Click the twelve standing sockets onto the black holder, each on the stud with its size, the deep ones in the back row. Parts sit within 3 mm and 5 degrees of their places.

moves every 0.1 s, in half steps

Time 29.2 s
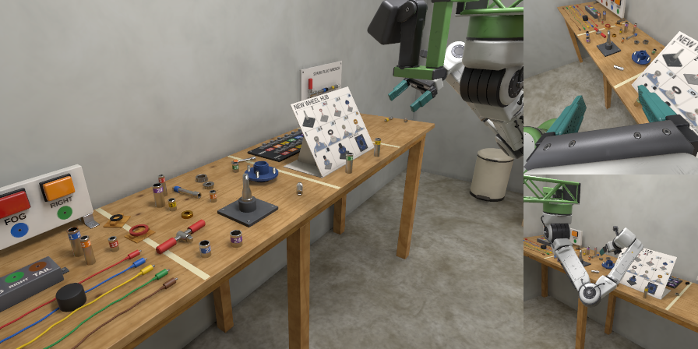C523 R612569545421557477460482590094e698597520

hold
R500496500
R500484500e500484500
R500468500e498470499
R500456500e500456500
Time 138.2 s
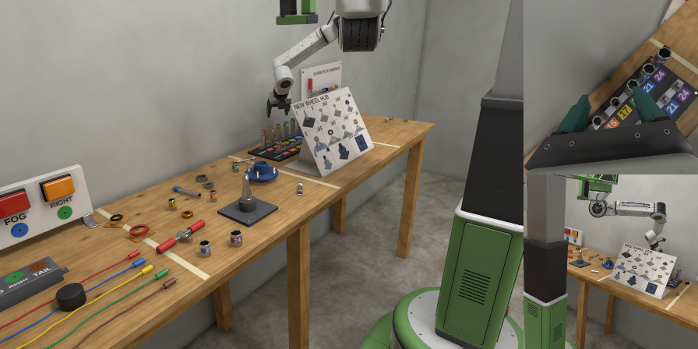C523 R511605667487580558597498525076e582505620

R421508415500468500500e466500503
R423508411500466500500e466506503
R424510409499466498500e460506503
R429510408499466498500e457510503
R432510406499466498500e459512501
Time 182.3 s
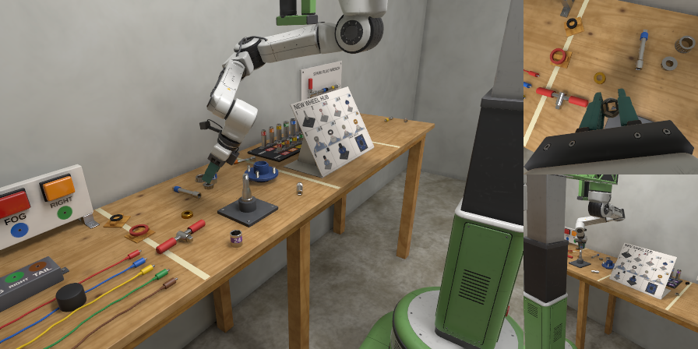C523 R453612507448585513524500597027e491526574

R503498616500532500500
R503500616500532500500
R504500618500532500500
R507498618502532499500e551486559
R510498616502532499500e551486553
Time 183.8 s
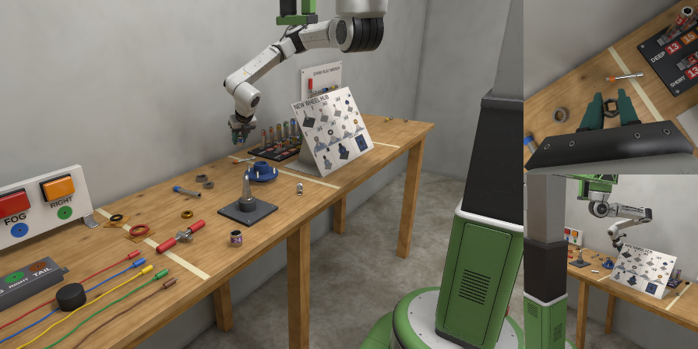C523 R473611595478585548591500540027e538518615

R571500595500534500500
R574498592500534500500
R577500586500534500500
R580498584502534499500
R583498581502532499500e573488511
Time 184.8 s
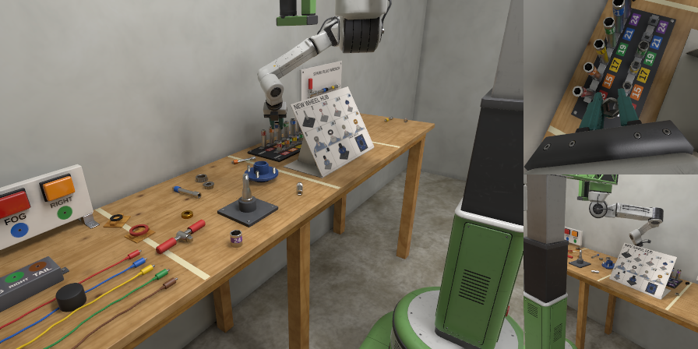C523 R513612638509585552599500484027e576514620

R585500580500532500500e554494495
R584500578500532500500
R582498577500534500500
R585498577500534500500
R584500578502532499500
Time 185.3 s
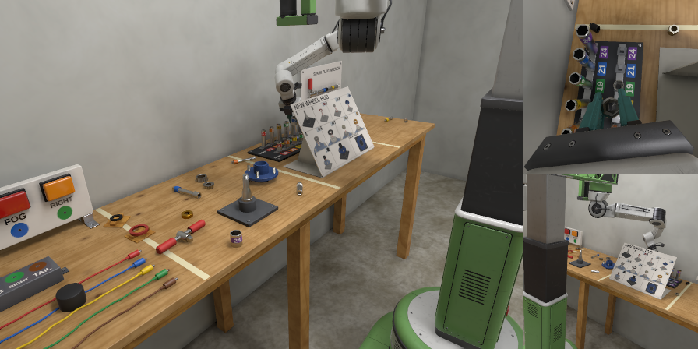C523 R537612661525585546588500452027e588514619

R580508574502534499500
R572522568500532500500
R554544551501522502500
R535564531501510502500
R516566513
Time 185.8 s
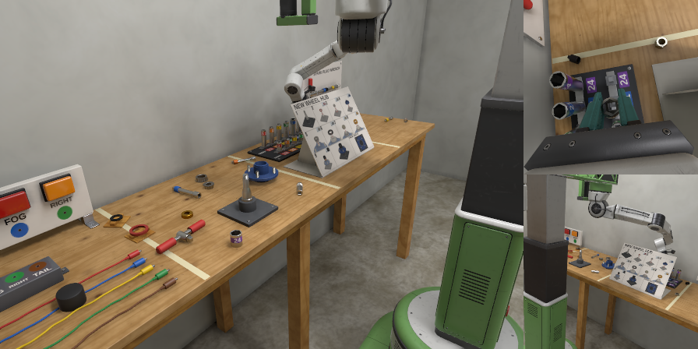C523 R553620676535585540575500434027e590523617

R504554505
R500528500
R499508498
hold
hold
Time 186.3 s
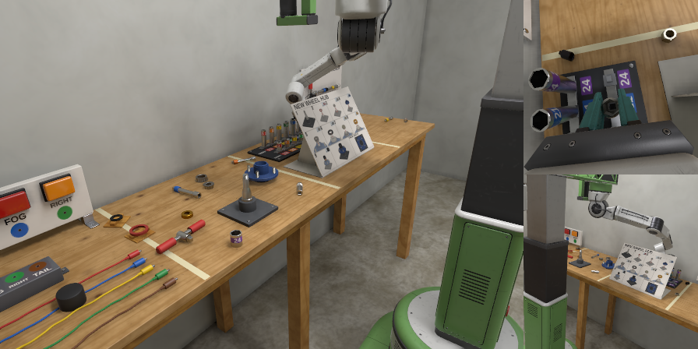C523 R554628676535585540575501434027e589528617

R500508500
R500516500
R499520498
R499518498
R500520500500500500500
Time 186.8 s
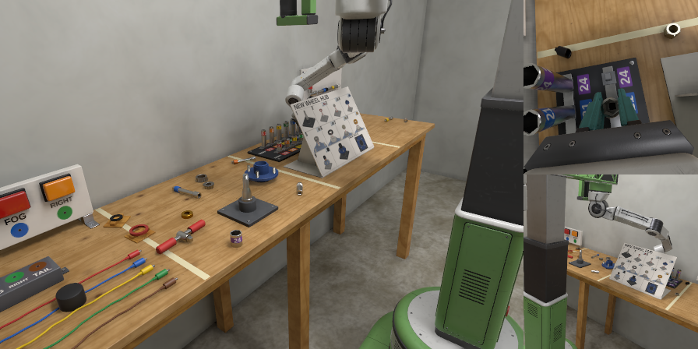C523 R554631676535585540575500434027e588530617

R500522500
R500526500
R500530500500500500500
R500530500
hold
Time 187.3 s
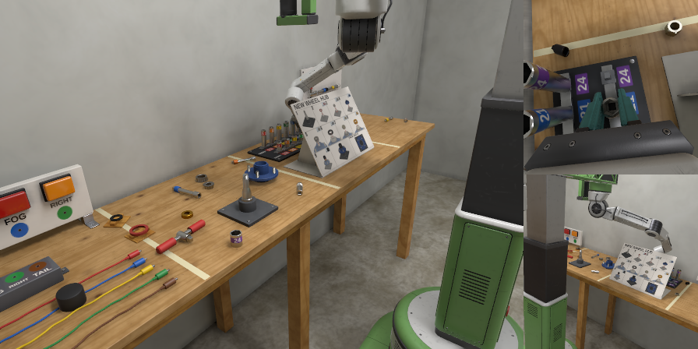C523 R554633676536585540575500434028e586532617

hold
R500512500500500500510
R500502500498500501509
hold
R500500500
hold
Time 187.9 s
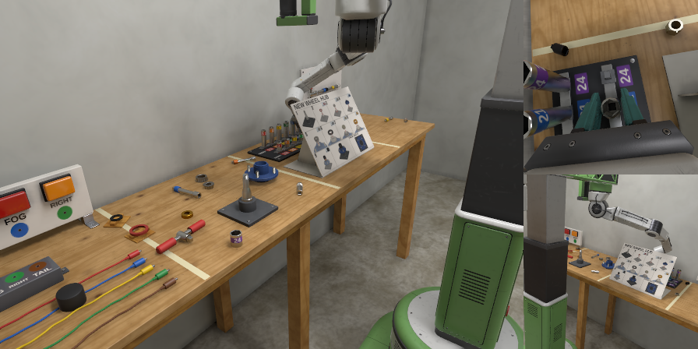C523 R554634676535585539575500434036e587532617

hold
hold
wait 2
R497470497
R493440492
R487412485
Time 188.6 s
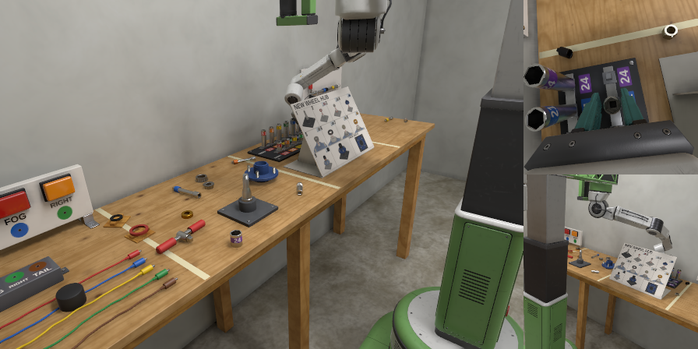C523 R553629676535585539575500434036e588528617

R476406473500498500540
R454426453500488500500
R436458431500476500500
R425486419500470500500
R422498416502470499500
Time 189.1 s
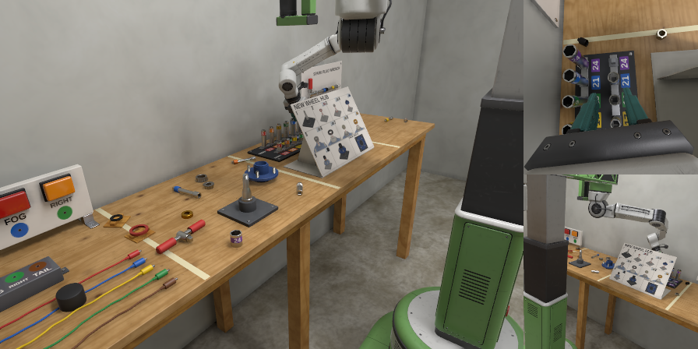C523 R542612664530585544582500443044e589515618

R418504415500470500500
R418504415500470500500e448496508
R418502415500470500500
R418502415501470502500
R420504413501472502500
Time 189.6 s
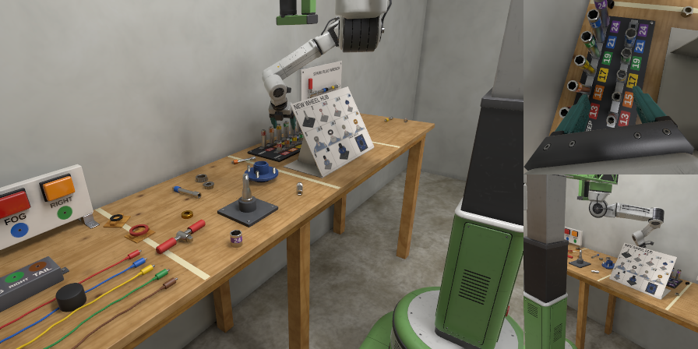C523 R519613640515584551595501470076e576515620

R420504413500470500500
R420504413500470500500
R420504413500470500500
R420502413500470500500e421514491
R420504413500470500500e417514487
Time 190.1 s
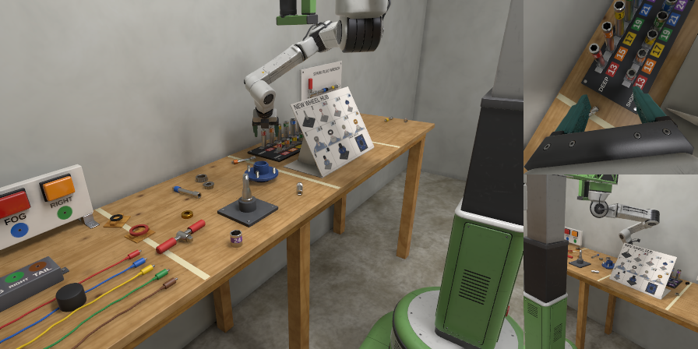C523 R498614617501584554600501497076e558519619

R420504413501470502500e418512484
R419504412501470502500
R419502412500470500500
R420502413500470500500
R420502413500470500500
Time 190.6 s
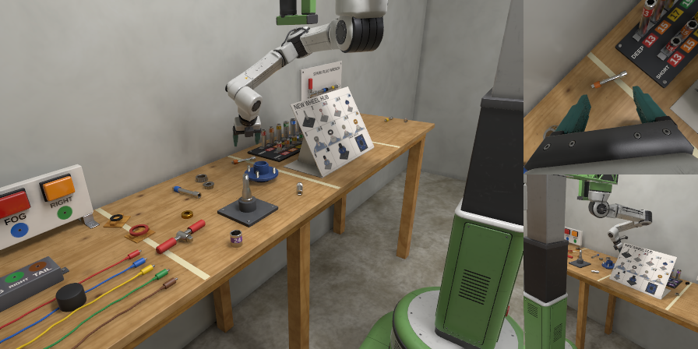C523 R477615594486584553597501524076e536523613

R419504412501470502500e419512461
R420504411500470503500e420508456
R420502411498470501500
R421502412500470500500
R422502409500470500500
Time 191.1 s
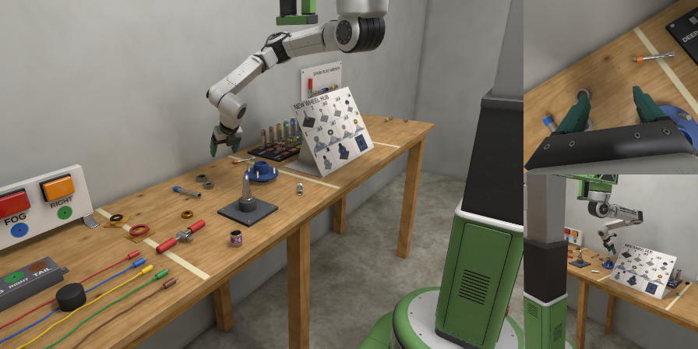C523 R458616574473584548589502546076e515526601

R426502405501468502500
R433502402501466502500
R444504395501466502500e442502442
R450502390498464501500
R464502385500462500500
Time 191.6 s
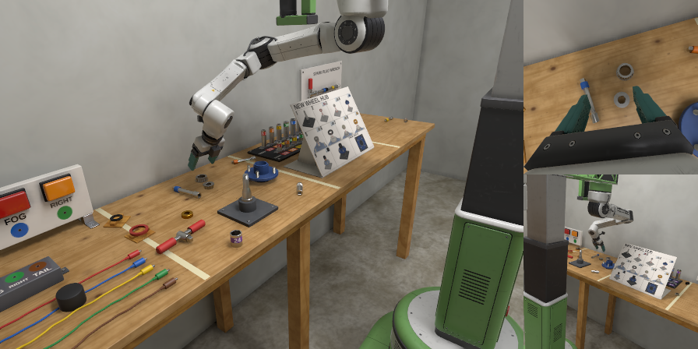C523 R439617545459583537569502573076e500528586

R479502384501462502500
R495502380501462502500
R506502381500462500500
R520504382500464500500e469504445
R533504385498466501500e471504445
